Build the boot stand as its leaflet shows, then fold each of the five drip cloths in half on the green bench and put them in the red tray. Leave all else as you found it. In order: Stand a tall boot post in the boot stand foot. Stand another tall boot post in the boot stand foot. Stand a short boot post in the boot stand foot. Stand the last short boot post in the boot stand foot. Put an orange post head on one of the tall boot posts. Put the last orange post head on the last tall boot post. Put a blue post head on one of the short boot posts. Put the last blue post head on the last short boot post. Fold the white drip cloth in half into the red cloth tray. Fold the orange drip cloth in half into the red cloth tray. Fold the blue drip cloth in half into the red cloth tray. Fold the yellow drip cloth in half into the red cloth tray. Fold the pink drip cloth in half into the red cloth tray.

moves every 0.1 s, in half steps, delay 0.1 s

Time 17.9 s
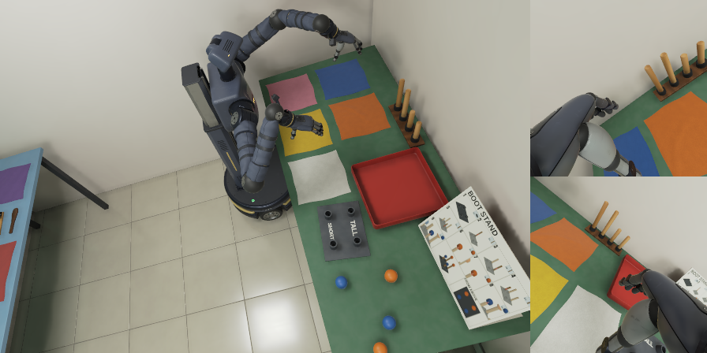C557 R484797475500600500598500518096t515488623i521606624m504606625r487607622l472604602e424806427 L539787571500600500402500482096t515512623i521394624m504394625r487393622l472396602e465763626

hold
R500496500 L500496500
R500486500e500486500 L500486500e500486500
R500470500e498470499 L500470500e500470500
R499458502e500458500 L497458501e500458500
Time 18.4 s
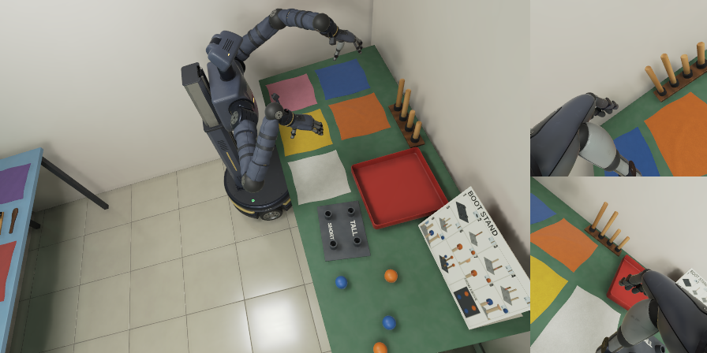C557 R484796475500600500598500518096t515488623i521606624m504606625r487607622l472604602e424805427 L539786571500600500402500482096t515512623i521394624m504394625r487393622l472396602e465762626

R497448501e506454500 L497448501e497454497
R499448502e508454501 L500448500e498456495
R500458500e502458501 L500458500e501460498
R500462500e498462499 L500464500e501462503
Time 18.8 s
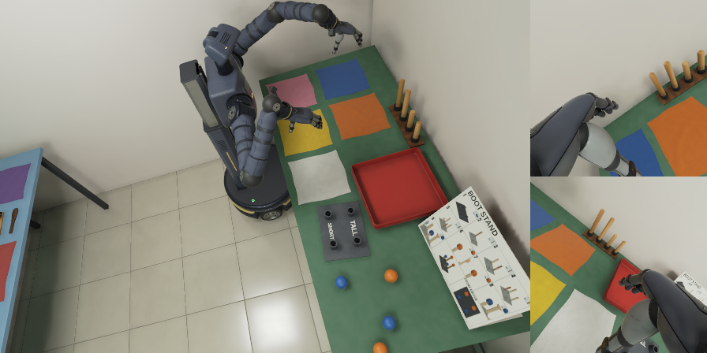C557 R484784475500600500598500518096t515488623i521606624m504606625r487607622l472604602e425795428 L539774571500600500402500482096t515512623i521394624m504394625r487393622l472396602e464753625

R500460500e498460499 L499462502e501460503
R500460500e498460499 L500458500e500458500
R500458500e498458499 L500458500e500458500
R500456500e500458500 L500458500e500458500
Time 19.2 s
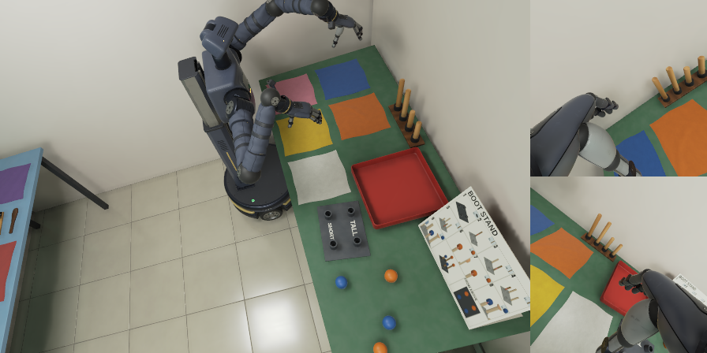C557 R484776475500600500598500518096t515488623i521606624m504606625r487607622l472604602e425787428 L539766571500600500402500481096t515512623i521394624m504394625r487393622l472396602e464744625

R500458500e500458500 L500458500e500458500
R499458502e500458500 L499456502e500458500
R499464502e496462499 L499462502e501460503
R497474501e492470499 L500474500e502466507
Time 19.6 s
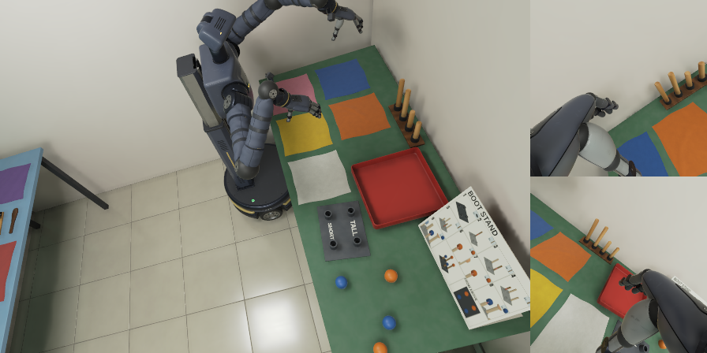C557 R484767475500600500598500518096t515488623i521606624m504606625r487607622l472604602e425777428 L539757571500600500402500482096t515512623i521394624m504394625r487393622l472396602e464735625

R498488499 L500490500
hold
hold
R502498501
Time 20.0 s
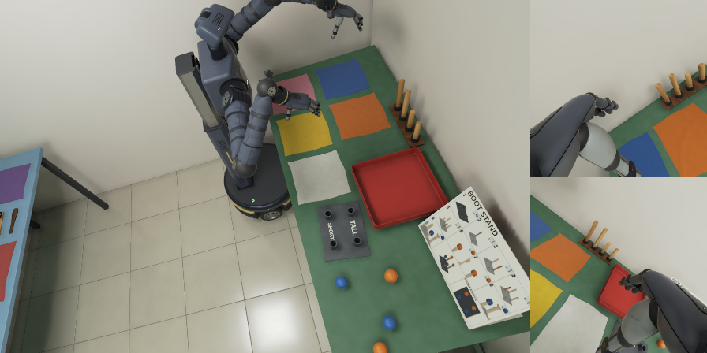C557 R483765475500600500598500518096t515488623i521606624m504606625r487607622l472604602e424774427 L539755571500600500402500482096t515512623i521394624m504394625r487393622l472396602e465731626

hold
hold
R501500503
R509502510500496500500
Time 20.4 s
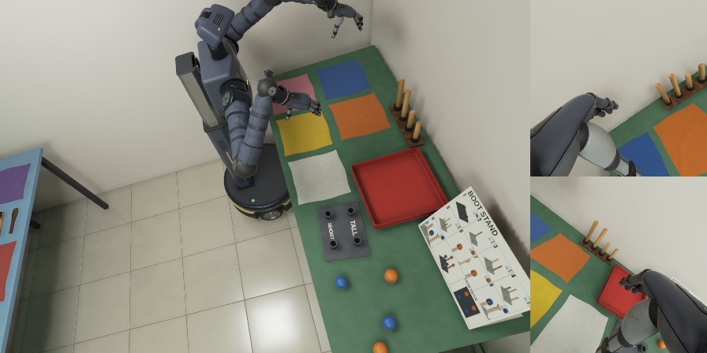C557 R484765475500600500598500518096t515488623i521606624m504606625r487607622l472604602e424774427 L539755571500600500402500482096t515512623i521394624m504394625r487393622l472396602e465731626

R519504518502492501500
R526506527502490501500
R533510536502486501500
R541512543504484501500
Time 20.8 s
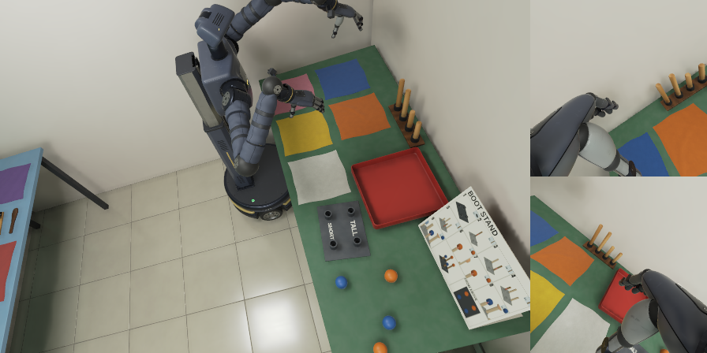C557 R488766479499600501597500524096t515488623i521606624m504606625r487607622l472604602e426772428 L539755571500600500402500482096t515512623i521394624m504394625r487393622l472396602e465731626

R546516549504482501500
R548522554504482500500
R549526557504482500500
R551530558504482501500e528466511 Le500500500
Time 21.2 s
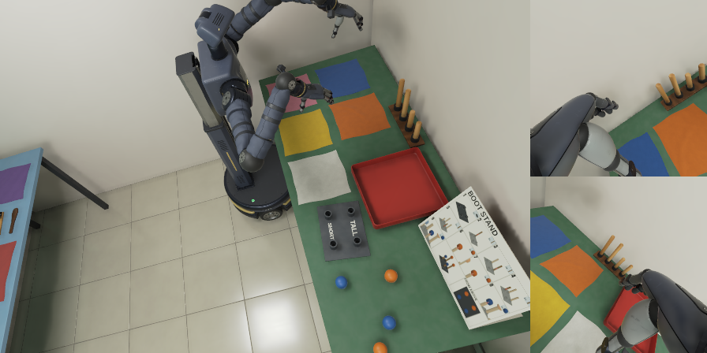C557 R498770491498600503593501537096t515488623i521606624m504606625r487607622l472604602e432767429 L539755571500600500402500482096t515512623i521394624m504394625r487393622l472396602e465731626

R550534555502484501500e525458512
R550540553503486499500e523456513
R547544546502488501500e521460512
R543544533500490500500e518460513
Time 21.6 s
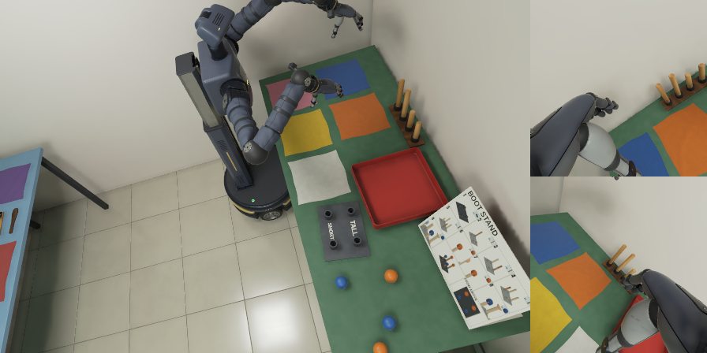C557 R508778502496600504588501547096t515488623i521606624m504606625r487607622l472604602e438759432 L539755571500600500402500482096t515512623i521394624m504394625r487393622l472396602e465731626

R540542524499492497500e514460514
R537542514e508464512
R532540506500498496500e506466513
R529534496498500495500e502466511
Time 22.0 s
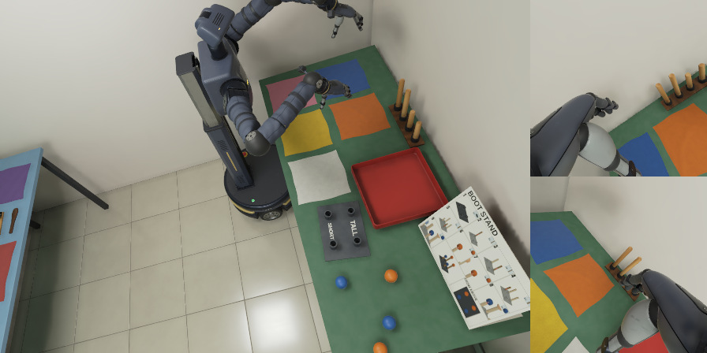C557 R517787506496600503586502552096t515488623i521606624m504606625r487607622l472604602e442750435 L539755571500600500402500481096t515512623i521394624m504394625r487393622l472396602e465731626

R524530492e502470511
R521526489497502497500e501476509
R518520487497502497500e501480509
R512514490497502497500e500484506
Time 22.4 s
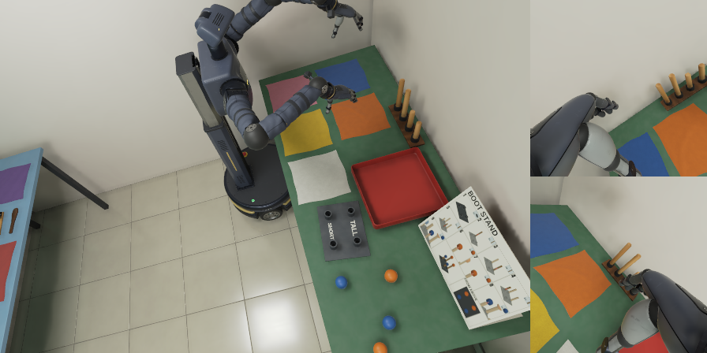C557 R522794504499600501586501551096t515488623i521606624m504606625r487607622l472604602e443744437 L539755571500600500402500482096t515512623i521394624m504394625r487393622l472396602e465731626

R507508494e499490504
hold
R500500500
R500500500
R500500500
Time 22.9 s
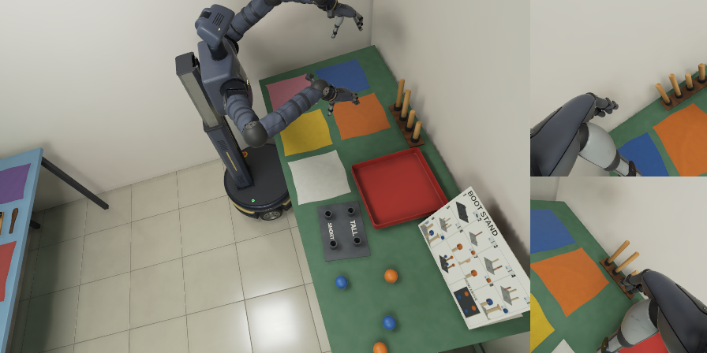C557 R524795503500600500586500551096t515488623i521606624m504606625r487607622l472604602e442741438 L539755571500600500402500482096t515512623i521394624m504394625r487393622l472396602e465731626

hold
B500500498
B500500493
B500500486
B500500479
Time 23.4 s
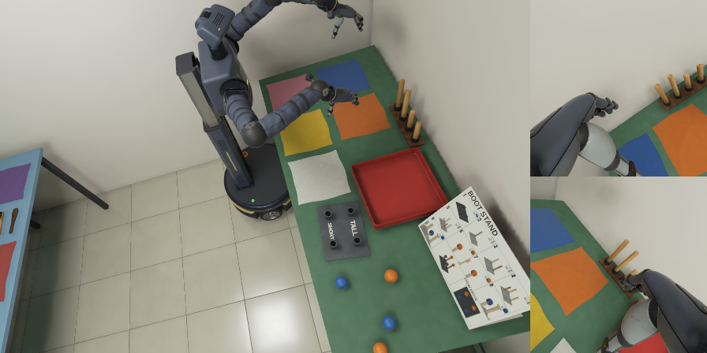C557 R523795502500600500587500550096t515488623i521606624m504606625r487607622l472604602e442741438 L539755570500600500402500482096t515512623i521394624m504394625r487393622l472396602e465731625

R499500497 L499500497 B500500472
L499500497 B500500465
L499500497 B500500458
B500500452
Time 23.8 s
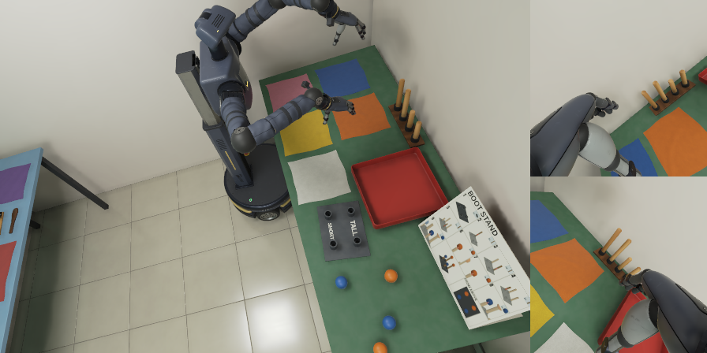C557 R517795489500600500591500542096t515488623i521606624m504606625r487607622l472604602e432742434 L539755555500600500400500492096t515512623i521394624m504394625r487393622l472396602e470731619

R499498497 L499498497 B500500447
B500500442
R498500499 B500500437
L498500499 B500500432
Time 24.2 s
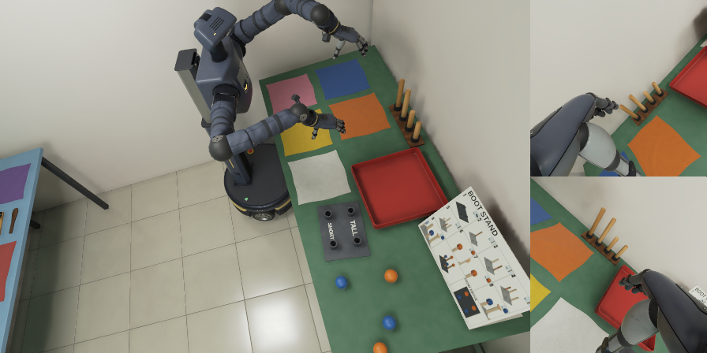C557 R503795469500600500597500526096t515488623i521606624m504606625r487607622l472604602e411742428 L536755530500600500400500508096t515512623i521394624m504394625r487393622l472396602e478731605

R498500499 B500500427
B500500424
B500500421
B500500419
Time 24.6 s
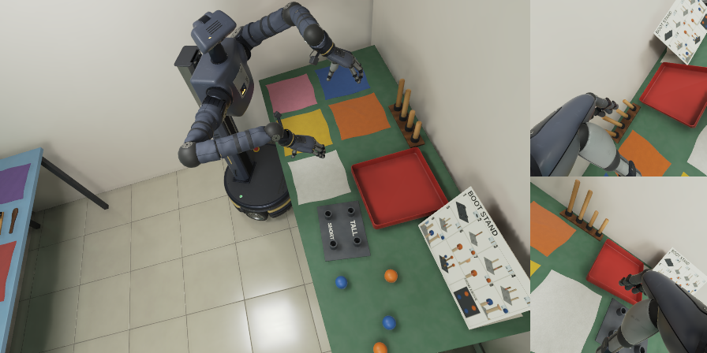C557 R480795445500600500600500505096t515488623i521606624m504606625r487607622l472604602e382742426 L525755498500600500404500529096t515512623i521394624m504394625r487393622l472396602e485731584

B500500416
B500500415
B500500414
L498498499 B500500414
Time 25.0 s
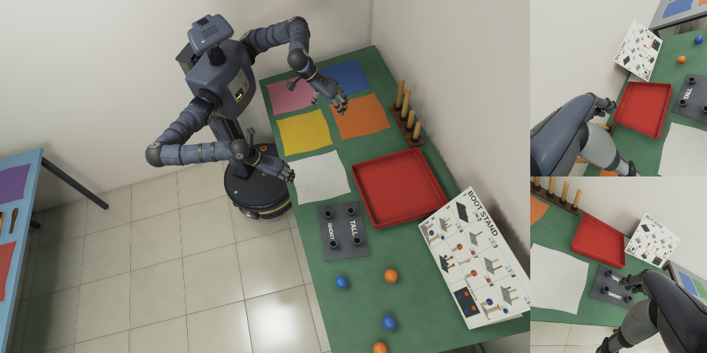C557 R448795425500600500598500480096t515488623i521606624m504606625r487607622l472604602e349742431 L505755465500600500415500552096t515512623i521394624m504394625r487393622l472396602e487731559

B500500414
B500500415
B500500416
R499498502 L501500503 B500500418
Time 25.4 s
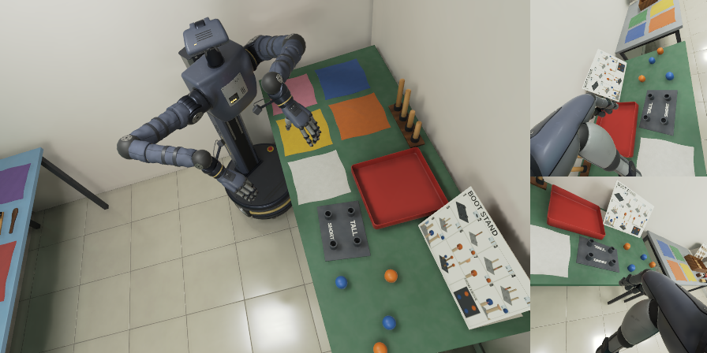C557 R412795414500600500590500456096t515488623i521606624m504606625r487607622l472604602e317742444 L477755438500600500431500572096t515512623i521394624m504394625r487393622l472396602e483731533

B500500421
B500500425
B500500429
B500500433
